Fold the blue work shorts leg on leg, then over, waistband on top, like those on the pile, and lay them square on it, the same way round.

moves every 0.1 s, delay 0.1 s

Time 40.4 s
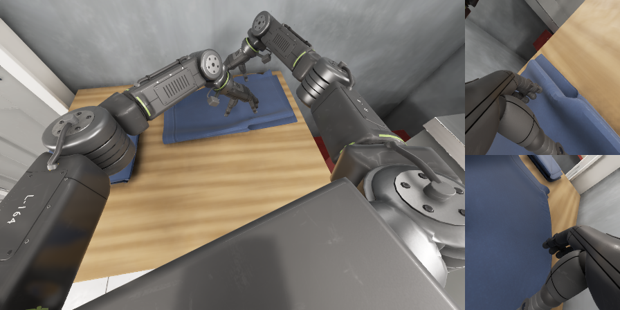C559 R500611401497599510401498484080t513489603i518589604m503589605r490590602l476588586e551566334 L507610358501600507401502483081t513511603i518411604m503411605r490410602l476412586e443562291

hold
hold
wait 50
R500501498 L499502498
R500504498 L499505498
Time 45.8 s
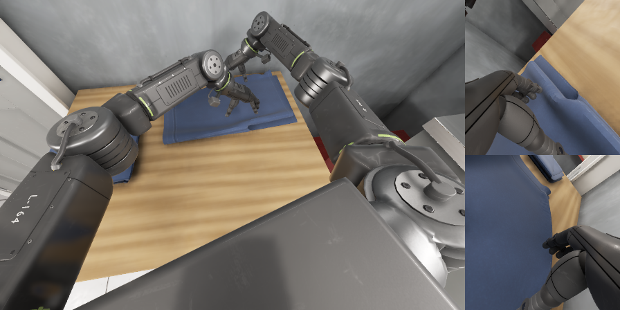C559 R500611401497599510401498484080t513489603i518589604m503589605r490590602l476588586e550566334 L507610358501600507401502484081t513511603i518411604m503411605r490410602l476412586e443562291

R499508497 L499508498
R499510497 L500510498
R500511497 L500511499
R500511498 L500512499
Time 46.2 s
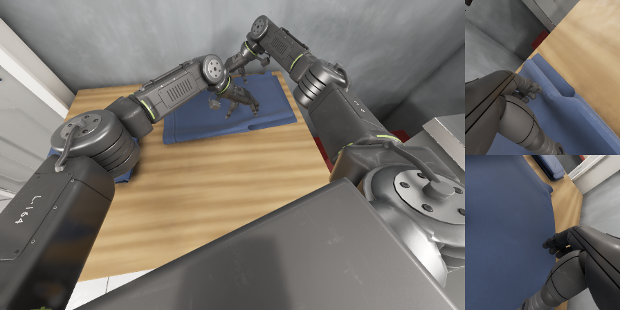C559 R500614401497599510401498484080t513489603i518589604m503589605r490590602l476588586e550568334 L507614358501600507401502484081t513511603i518411604m503411605r490410602l476412586e443564291

R500510498 L499511498
R499508498 L499509498
R500505498 L499505498
hold
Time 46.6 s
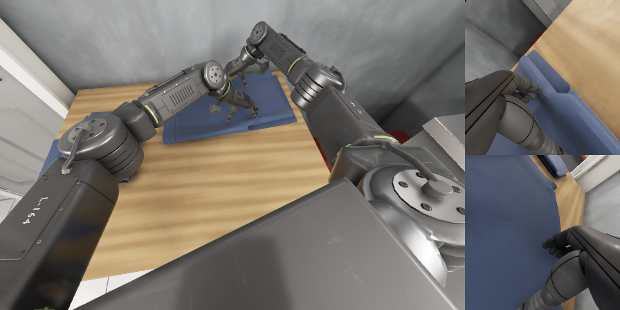C559 R500617401497599510401498484080t513489603i518589604m503589605r490590602l476588586e548569334 L507617358501600507401502484081t513511603i518411604m503411605r490410602l476412586e444566291

hold
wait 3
L499499498
R500499496
hold
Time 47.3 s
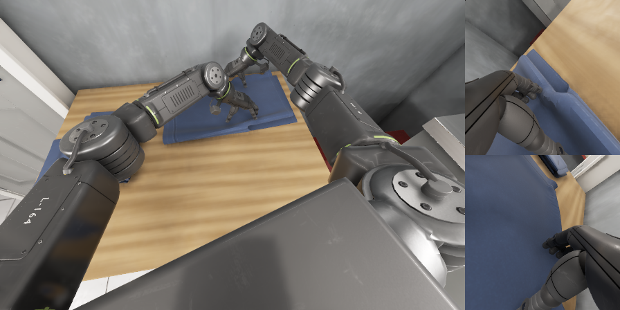C559 R500618401497599510401498484080t513489603i518589604m503589605r490590602l476588586e549569333 L507618358501600507401502484081t513511603i518411604m503411605r490410602l476412586e444566291

R500499497 L499499498
hold
hold
hold
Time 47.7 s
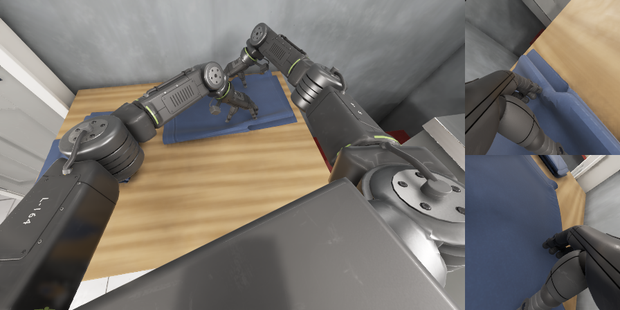C559 R500618401497599510401498484080t513489603i518589604m503589605r490590602l476588586e549569333 L507618358501600507401502484081t513511603i518411604m503411605r490410602l476412586e444566291

hold
L499500498
R500501497 L499502498
R500502497 L499503498
R500503498 L500503498
R500503498 L500503498
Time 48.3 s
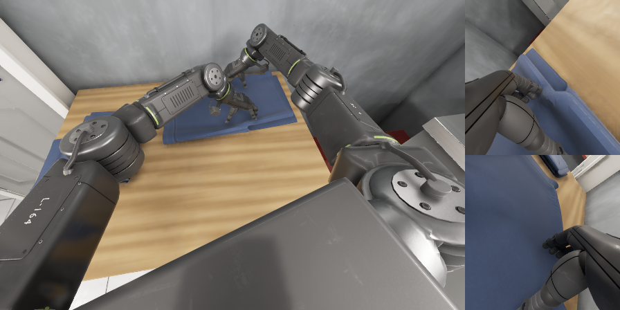C559 R500618401497599510401498484080t513489603i518589604m503589605r490590602l476588586e549570333 L507618358501600507401502484081t513511603i518411604m503411605r490410602l476412586e444567291

L500502498
R499501497
L499500498
hold
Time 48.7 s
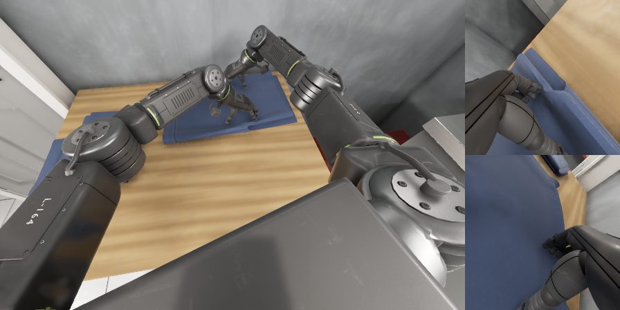C559 R500619401497599510401498484080t513489603i518589604m503589605r490590602l476588586e548570333 L507619357501600507401502484081t513511603i518411604m503411605r490410602l476412586e444567291

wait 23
R500500498 L500500498
R500501498 L500501498
L500502498
R500502497 L499502498
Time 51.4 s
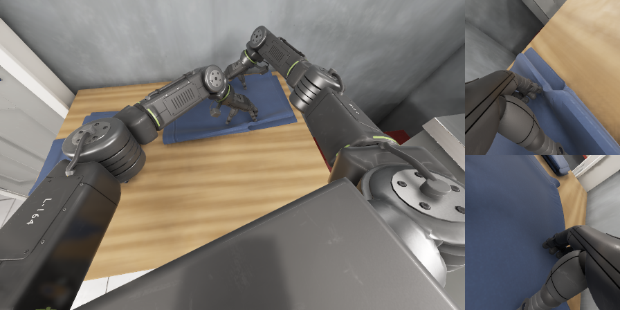C559 R500620401497599510401498484080t513489603i518589604m503589605r490590602l476588586e548570333 L507620357501600507401502484081t513511603i518410604m503411605r490410602l476412586e444568290

hold
L499501499
hold
hold
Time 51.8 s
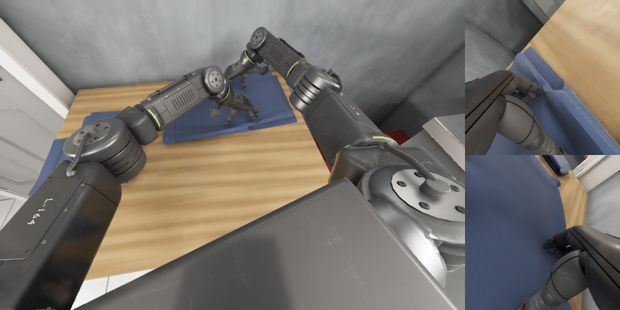C559 R500620401497599510401498484080t512489603i518589604m503589605r490590602l476588586e548571333 L507620358501600507401502484081t513511603i518410604m503411605r490410602l476412586e445568291

Li500501501
Rm501501501 Lm500499500
hold
Li500502501
Rt501501500
Rt502501500 Li501502501
R499500498
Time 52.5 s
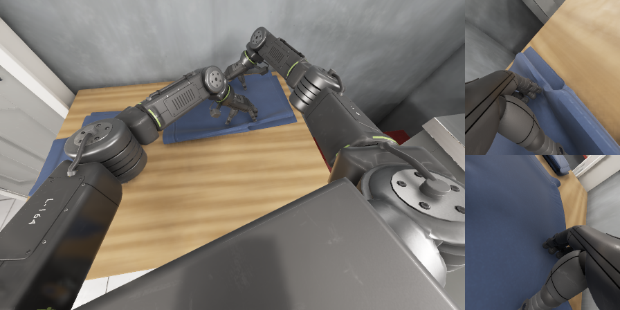C559 R500620401497599510401498484080t512489603i518589604m503590606r490590602l476588586e548571333 L507620358501600507401502484081t513511603i517411604m503410605r490410602l476412586e445568291

hold
Lt500499500
Rt501504501i500498501m500497499r500497500l500498501 Lt500498501i500502501m500501500r500501500l500501500
Rr500498500l500499501 Lt500493502i500505501m500504500r500506500l500504502
Rt501505502i500497501m500499499r500500499 Lt500487503i499508502m500505500r500509500l500506503
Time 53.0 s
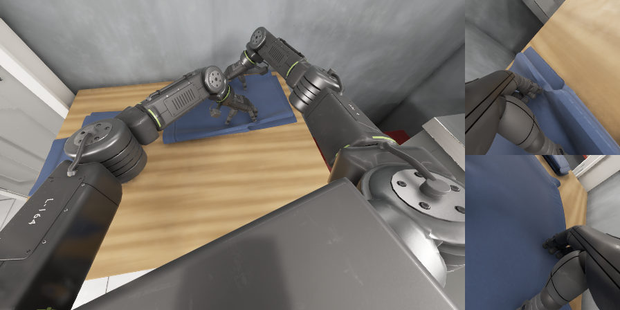C559 R500620401497599510401498484080t513490603i518588604m503589605r490588603l476587586e548570333 L507620358501600507401502484081t513511603i518412605m503411605r490411602l476413586e445568291

R500501498t500504502i500498501m500497500r500498500l500498501 Lt500480504i499510502m500507500
Rt500505502r500499500l500499500 L500501498t500481503i500509502m500506500r500505500l500504502
Ri500497501m500498501r500494500l500497502 Lt501482502i500509501m500506500
Rt500511502i500496501m500498501l500498501 Lt501485501r500502500
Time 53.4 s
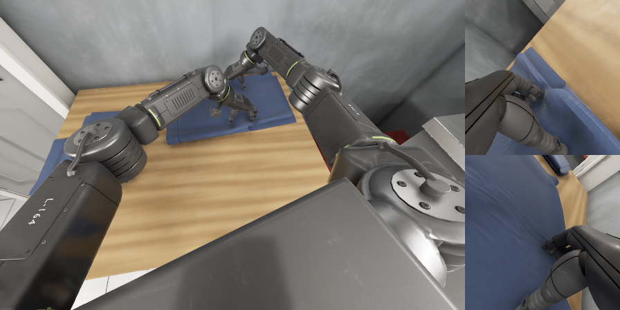C559 R500620401497599510401498484080t513492604i517586605m503586605r490586602l477583588e548570334 L507620358500600507401501484065t511497606i517422607m503419605r490420602l476419589e445568291

Rt500518503i500493502m500496501r500496500 Lt501488500r500502500l500501501
Rt501521502i500491502m500495500 Lt502491500r500502500l500502501
Rt501518502i500492502m500495500r500499500 Lt502490499i500504500m500502500r500502500
Rt501514500i500493501r500499500l500499500 Lt502490499i500505500m500503500r500502500l501502501
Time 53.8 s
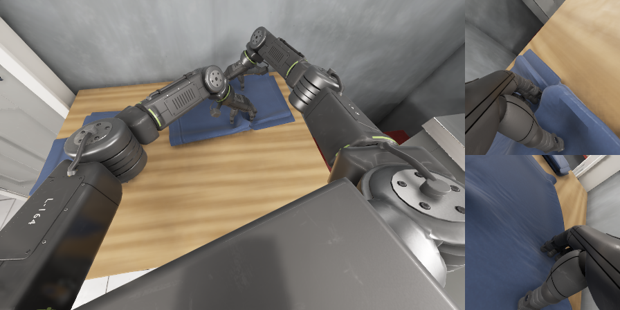C559 R500620401497599510401498484065t512503606i517581607m503582606r490582602l477582589e548570334 L507620358500600507401501484057t511492606i517424607m503421605r490422602l476421590e445568291

Rt501512500m500497500r500498500l500499501 Lt502490499i500505500r500502500
Ri500495500 Lt502490499i500506500m500504500r500504500l500503501
Rt501509499i500495500m500498500r500497500l500498501 Lt502491498i500507499m500504500r500505500l500504501
Rt501509499i500495500m500498500 Li500507499m500505500r500506500l500506501
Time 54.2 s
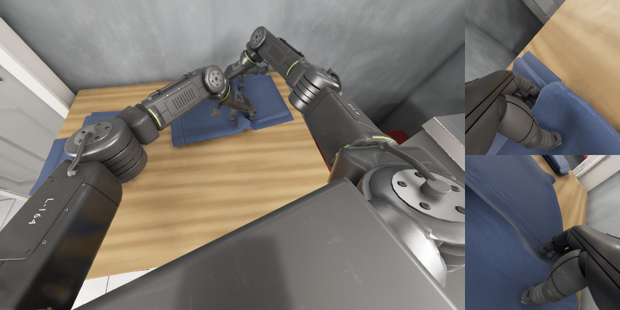C559 R500620401497599510401499484055t512510606i517577607m504579606r490580602l477581589e548570334 L507620358500600507401501484047t512486605i517428607m503425605r490426602l477424591e445568291

Rt501509499i500495500m500497500r500497500l500498501 Lt501497499i501504499m500503500r500503500l500503500
Rt501508498i500494499m500496499r500496500l500497501 Lt501505500i501499500m500500499r500499500l500499500
Rt501509498i500493499m500495499r500495500l500495501 Lt501511500i501496500m500498500r500496500l500498500
Rt501510497i500490498m500492499r500492500l500492501 Lt501512500i501495500l500497500
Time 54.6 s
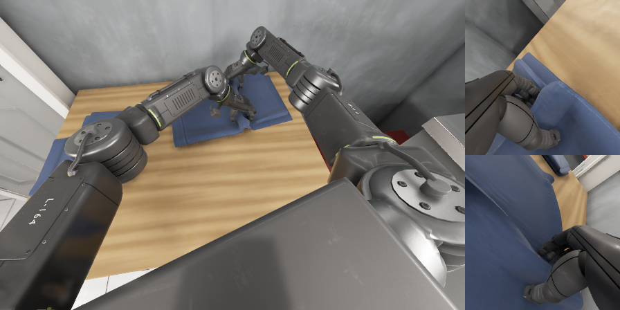C559 R500620401497599510401498484045t512516605i518573606m504575605r490576602l477577591e548570334 L507620358501600507401502484042t512484604i517431606m503428605r490429602l477426592e445568291

Rt501505499i500492499m500493500r500490500l500491501 Lt501512500i501495499
Rt501501499m500494500r500490500l500491500 Lt501510500i501495499m500499500
Rt500499500m500496500r500492500l500493500 Lt501508500
Rt500499500 Lt501504500i500499500m500502500r500502500l500501500
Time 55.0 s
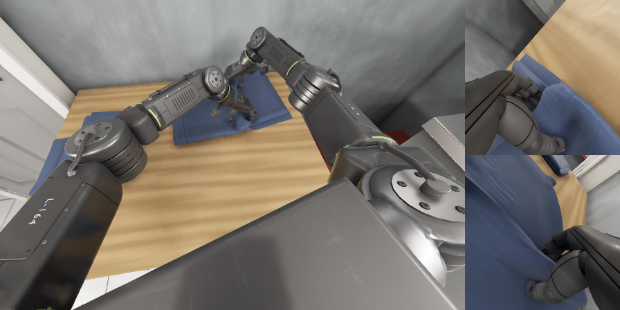C559 R500620401496599510401498484034t513520603i518568605m504567605r490564602l477566592e548570334 L507620358501600507401502484056t512495604i518426605m503426605r490426602l477424592e445568291

Rt500497501i500498500m500499500r500499500l500499500 Lt500498500i500503500m500501500r500503500l500503500
Rt500493501i500501500m500502500r500505500l500504500 Lt501489500i500507501m500502500r500506500l500506500
Rt500488501i500504500m500505500r500509500l501507500 Lt501482499i500510500m500504500
Rt500488500i500505500r500509500l500509500 Lt501481499i500510500m500504500r500504500l500503500
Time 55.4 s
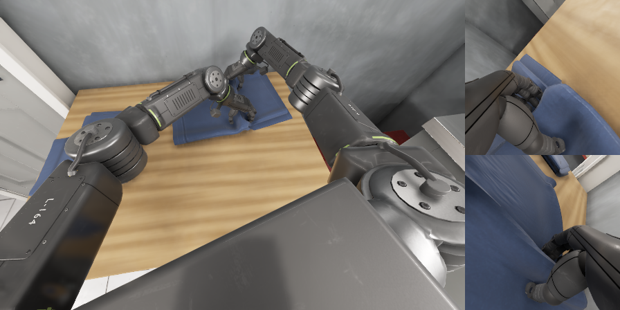C559 R500620401496599510401498484039t512516604i518568605m504568605r490567602l477567592e548570334 L507620358500600507401502484047t512489604i518430605m503429605r490431602l477430592e445568291

Rt500489500 Lt501488499m500504500r500505500l500504500
Rt501491500i500504500 Lt501495500i500506500m500504500r500507500l500506500
Rt501492500l500501500 Lt501499500m500504500r500507500l500507500
Rt501496501i500501501m500499501r500498500l500498500 Lr500505500
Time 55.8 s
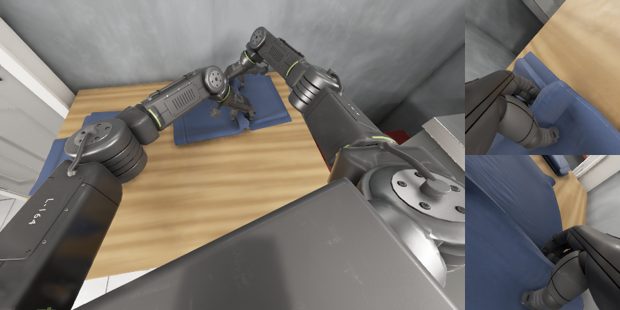C559 R500620401497599510401498484052t512507604i518571605m504571605r490572602l477574592e548570334 L507620358501600507401502484033t512480604i518436605m503434605r490438602l477437592e445568291

Rm500500501r500499500l500499500 Lt501501500i500502500r500501500l500501500
Rt501508500i500496500m500499500r500494500l500495500 Lt500505500i500498500m500498500r500495500l500495500
Rt501516498i500492499m500497499l500495500 Lt500509500i500495500m500496500r500491500l500492500
Rt501521497i500490499m500495499 Lt500510501i500495500m500496500r500492500l501494500
Rt501518497i500490499m500495499r500496500l500497500 Lt501509501i500494500l500495500
